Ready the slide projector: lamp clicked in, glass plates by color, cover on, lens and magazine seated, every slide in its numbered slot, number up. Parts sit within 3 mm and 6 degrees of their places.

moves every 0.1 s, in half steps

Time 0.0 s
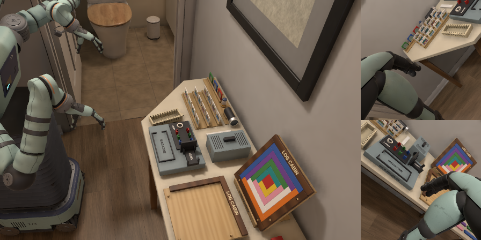C545 R434687429500600500600500510080t513490603i518589604m503590605e388699384 L411683540500600500400500490080t513510603i518411604m503410605e378655610

R498496500 L498498500
B503499499
R498498502 B511495496
L500498500 B522490493
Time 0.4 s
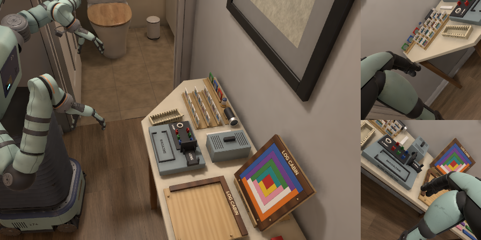C545 R435686428500600500600500509080t513490603i518589604m503590605e390699383 L414683539500600500400500491080t513510603i518411604m503410605e380655609

B533485490
B542481486
B550478484
B555476482
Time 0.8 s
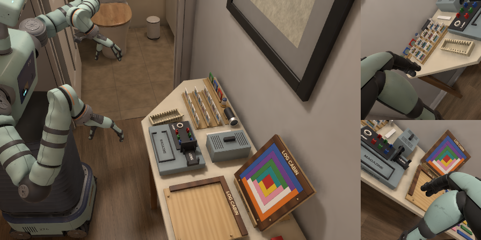C545 R451687417500600500600500505080t513490603i518589604m503590605e404699374 L434684529500600500400500495080t513510603i518411604m503410605e403655600

B557474481
B557474481
B556475482
B553476483
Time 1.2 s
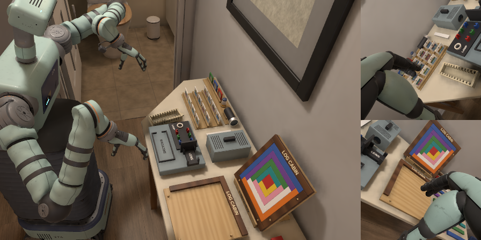C545 R475687397500600500600500499080t513490603i518589604m503590605e423699360 L465683510500600500400500501080t513510603i518411604m503410605e435654586

B547479485
B539482487
B530487490
B519492494
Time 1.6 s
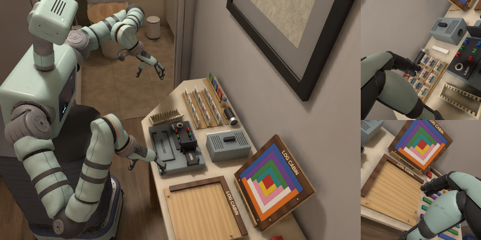C545 R489687386500600500600500495080t513490603i518589604m503590605e436698349 L483684498499600500400499505080t513510603i518411604m503410605e457654574

R492492505 B508496497
hold
hold
hold
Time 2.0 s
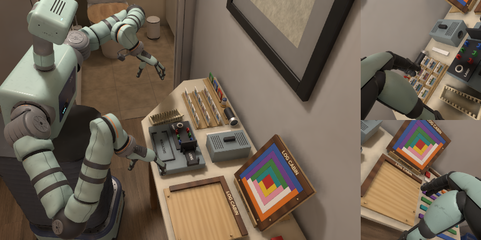C545 R488686385500600500600500495080t513490603i518589604m503590605e437698347 L482683498500600500400500505080t513510603i518411604m503410605e460654573

hold
hold
hold
hold
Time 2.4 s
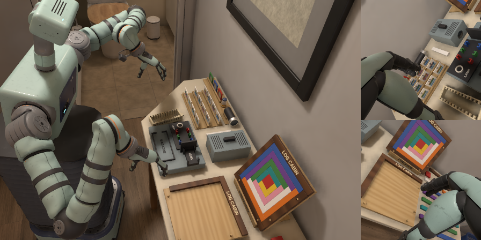C545 R489687385500600500600500495080t513490603i518589604m503590605e437699348 L483684498500600500400500505080t513510603i518411604m503410605e460655573

hold
hold
L529506512500498498500t500498501i500502501m500502500
L563514524500494496500t500493501i500507501m500508500
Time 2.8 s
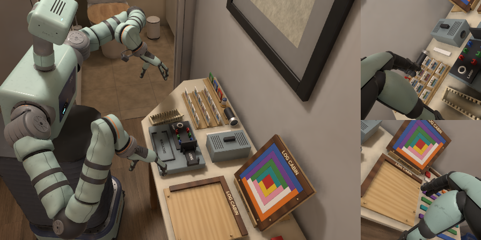C545 R488687385500600500600500495080t513490603i518589604m503590605e437699348 L487685500500600500400500504080t513509604i518412605m503411605e460656573

L582520533500492496500t500489501i500511501m500512500
L592524537500492494500t500488500i500512500m500512500e500566506
L596526542500492492500t500488500i500511500m500512500e500570502
L598526542500492492500t500488500i500511500m500512500e502562494
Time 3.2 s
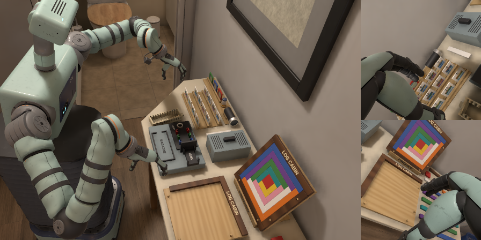C545 R489687385500600500600500495080t513490603i518589604m503590605e437699348 L508690508504600500400504498056t513495604i518426605m504426605e459669575

L598526540502492492500t500495500i500503500m500502500e507554488
L598526540502492492500t501480498i500513499m500506499e509550482
L598526540500492492500t500496500i500503500m500504500
L598526540500492492500t500491499i500507499
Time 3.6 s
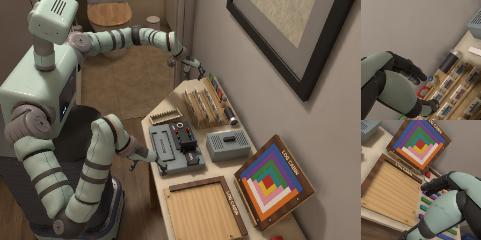C545 R489687385500600500600500495080t513490603i518589604m503590605e437698348 L530697516507600501401507492036t513483604i518436605m504433605e461678572

L598526538500492492500t499504500i500499500
L598526538501492490500m500501500
L598530538503490490500
L594538537503488490500
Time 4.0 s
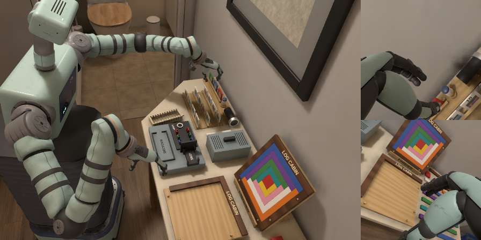C545 R489687385500600500600500495080t513490603i518589604m503590605e437698348 L549703524511599502402511486038t513485604i518435605m504434605e465683564

L584552535501490488500
L574566530501490488500
L559582523503490490500
L541592516502492492500
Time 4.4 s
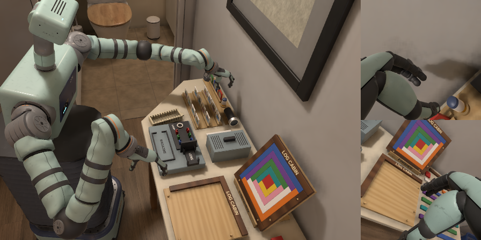C545 R489687385500600500600500495080t513490603i518589604m503590605e437698348 L568720531517598504404518478039t512486604i518435605m504434605e469688555

L523590511500494494500
L510576507500494494500
L502544502
hold
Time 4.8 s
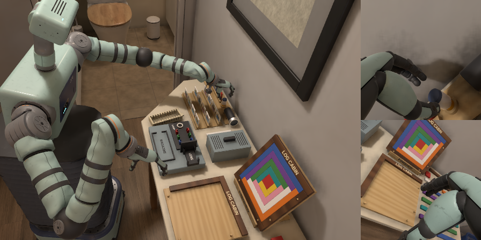C545 R489687385500600500600500495080t513490603i518589604m503590605e437698348 L570734532519598505405520475039t512486604i518435605m504434605e469694550

L496498500500500498500
hold
hold
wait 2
L496494502
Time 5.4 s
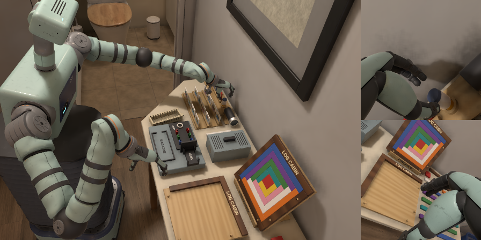C545 R489687385500600500600500495080t513490603i518589604m503590605e437698348 L570734532520598505405521475039t512486604i518435605m504434605e469694551

L496492502
hold
hold
hold
L496508500
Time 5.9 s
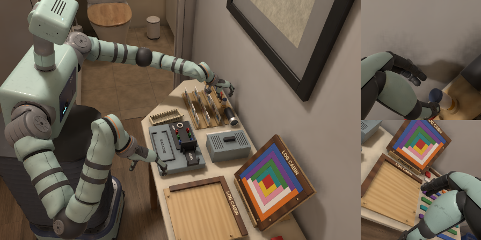C545 R489687385500600500600500495080t513490603i518589604m503590605e437698348 L570733532520598505405521475039t512486604i518435605m504434605e469694551

L496520500
L498524500
L498520500
L496510500
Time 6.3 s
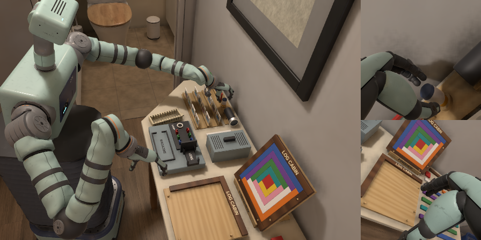C545 R489687385500600500600500495080t513490603i518589604m503590605e437698348 L570739532520598505405521475039t512486604i518435605m504434605e469696550

L496504500
hold
hold
hold
Lt500496500i500504500m500505500
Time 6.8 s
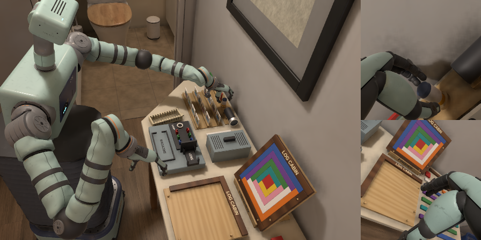C545 R489687385500600500600500495080t513490603i518589604m503590605e437698348 L570740532520598505405521475039t512486604i518435605m504434605e469696549

L498498500
Li500505500m500505500
Lt500496500i500504500m500505500
L496496502i500504500m500505500
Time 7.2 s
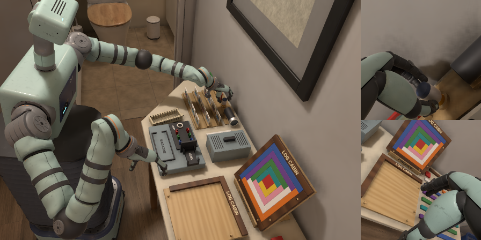C545 R489687385500600500600500495080t513490603i518589604m503590605e437698348 L570740531520598505405521475029t513482604i518440605m504440605e469696549

Li500504500m500505500
Lt500497500i500504500m500505500
Lt500497500i500504500m500505500
Lt500497500i500504500m500505500
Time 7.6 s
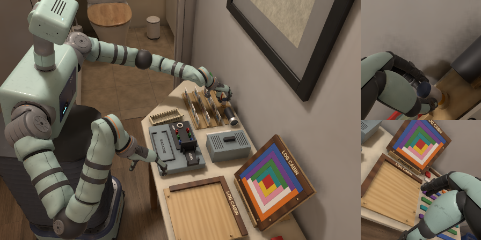C545 R489687385500600500600500495080t513490603i518589604m503590605e437698348 L570740532520598505405521475021t513479604i518445605m504446605e468697549

L498492500t500501500i500501500m500505500
L496464500t500499500m500501500
L492434496t500494499i500503499m500501499e505474514
L473420480t501488497i500506498
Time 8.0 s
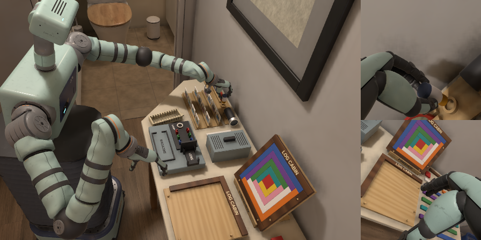C545 R489687385500600500600500495080t513490603i518589604m503590605e437698348 L569731531520598505405521475019t513479604i518446605m504448605e469694552

L454424463t501491498i500505499
L435450446t501491498i500506499m500503499
L422478435t501491498i499507498
L418494431t501490498
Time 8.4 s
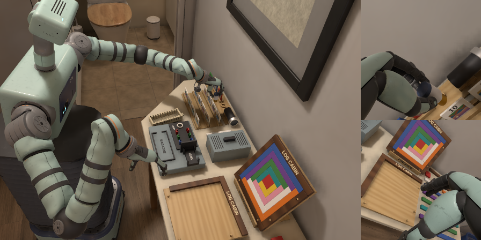C545 R489687385500600500600500495080t513490603i518589604m503590605e437698348 L554722519521598506406522475018t513478604i518446605m503448605e466695557

L416498429
L416500429t501488497i500508497m500504498e493526488
L416498429i500508498e495526482
L416498429e498532472
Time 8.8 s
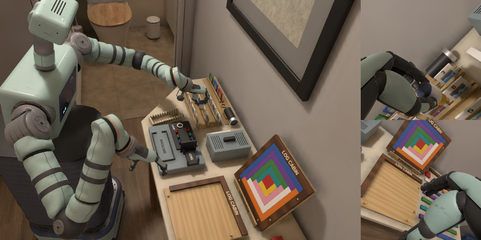C545 R489687385500600500600500495080t513490603i518589604m503590605e437698348 L537722503521598505406522475017t513478604i518446605m503449605e463702555

L416498429e498538462
L416500429e497540452
L420500431e493542446
L433514444e489540451
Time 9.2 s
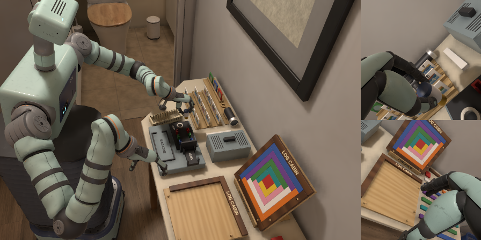C545 R489687385500600500600500495080t513490603i518589604m503590605e437698348 L520723488521598505406521475017t513478604i518447605m503449605e462710546

L450526459e488534465
L471518478e493518482
L490504493
hold
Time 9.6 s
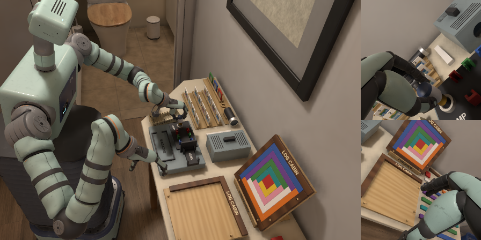C545 R489687385500600500600500495080t513490603i518589604m503590605e437698348 L515726484520598506405521475017t513478604i518447605m503449605e460715542

hold
L500496502496500506500
L502496504491500512500
L500500504
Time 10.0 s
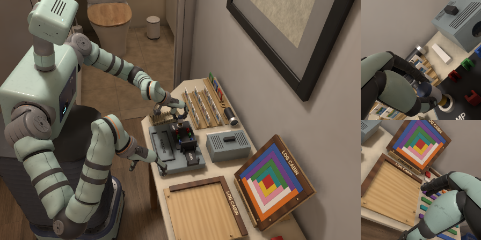C545 R489687385500600500600500495080t513490603i518589604m503590605e437698348 L515726484515599502404515475017t513478604i518447605m503449605e460715542

L500506504
L498506502
L498506500
L498504500
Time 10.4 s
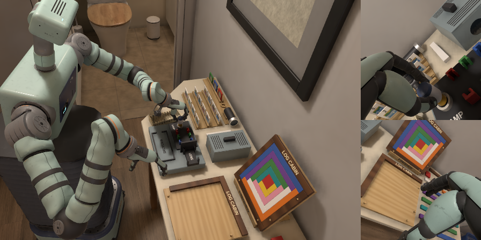C545 R489687385500600500600500495080t513490603i518589604m503590605e437698348 L515728484515599502404515475017t513478604i518447605m503449605e459715542

L498502502
L498500502
hold
L498498502
Lt500488497m500503500
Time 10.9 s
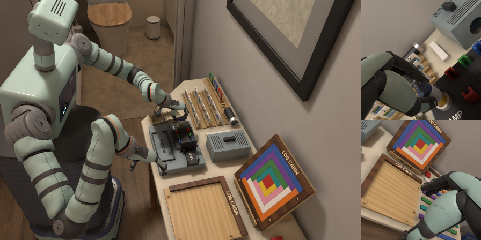C545 R489687385500600500600500495080t513490603i518589604m503590605e437698348 L515729484515599502404515475017t513478604i518447605m503449605e459715543

hold
hold
L498502502502500500500t502482495i499512496m501506498
L498508500t503478493i499515495m501507497
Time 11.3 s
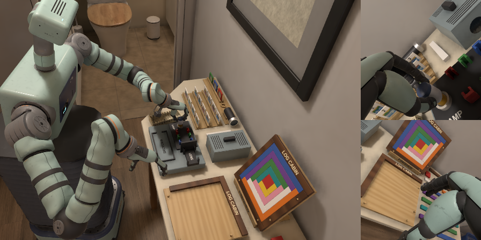C545 R489687385500600500600500495080t513490603i518589604m503590605e437698348 L515730485515599502404515475017t512478604i518447605m503449606e459716543

L496512500t503477492i499516494m501508497
L496516502
L498522502
L500526502
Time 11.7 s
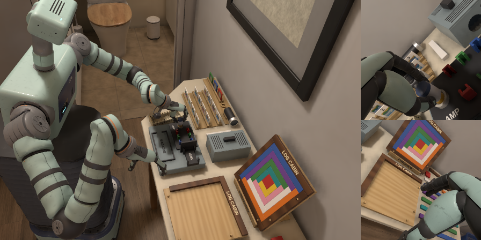C545 R488686385500600500600500495080t513490603i518589604m503590605e437699348 L515731484516599503405516475016t512476604i517446605m504449605e459716543

L500526502
L500526502
L502526502
hold
hold
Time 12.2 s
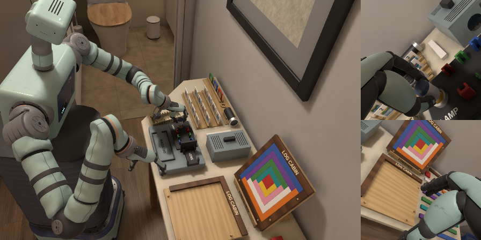C545 R488687385500600500600500495080t513490603i518589604m503590605e437699348 L515731484516599503405516475015t512475603i517446605m504449605e459716543

L502512502t502484496i500513496m500507497
L502500502t502488497i500511497m500506498
L500496502t501491498i500509498m500505498
L498494502t501492499i499506499m500503499
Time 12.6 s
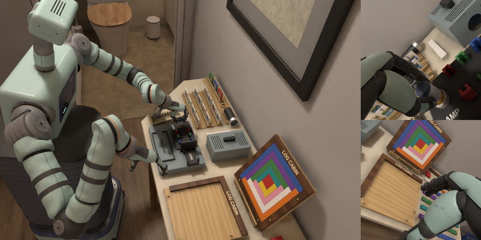C545 R489687385500600500600500495080t513490603i518589604m503590605e437699348 L515731484515599503404515475016t512477604i518447605m503449605e459716542

L498492502t501493499i499505499m500502499e504492500
L498488502t501494499i499504499e506490500
L498486502t501494499m500501500
L498484500t501494499i500503499
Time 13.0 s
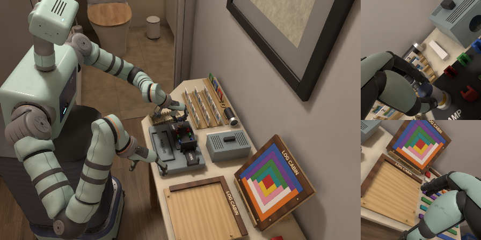C545 R489687385500600500600500495080t513490603i518589604m503590605e437698348 L515730485515599503404515475018t512479605i517447606m503449605e459716543

Lt500494499
Lt500495499
hold
L498494502
Lt500496499i500502499
Lt500499500i500501500m500501500
L498494502t500501500i500499500m500499500
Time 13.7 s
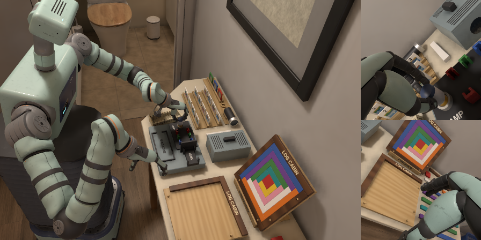C545 R489687385500600500600500495080t513490603i518589604m503590605e437698348 L515728484515599503404515475019t512479605i518446605m503449606e459715542

Lt500501500i500498500m500498500
L498494500t500502500i500498500m500497500
L498482500t500503500i500497500m500497500
L498468502t500505500i500494500m500493500
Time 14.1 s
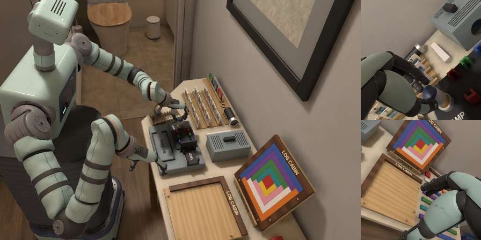C545 R489687385500600500600500495080t513490603i518589604m503590605e437698348 L515727484515599503404515475023t512481605i518444606m503446606e460715541

L496460502t501505500i500493500m500490500
L498458502t501502500m500492500
L498472500t501500500
hold
